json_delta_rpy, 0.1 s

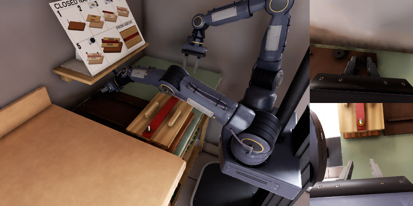R 412 -104 186, 1 34 -94, 100 -2 1, 44. L 831 60 37, 78 0 -63, 0 -100 0, 29. Base. Camera 161 797 680, 35 -71 -61, -89 -45 1

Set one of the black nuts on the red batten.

{"left": {"position": {"x": -4.9, "y": 0.1, "z": 3.1}, "grip": 0.18}}
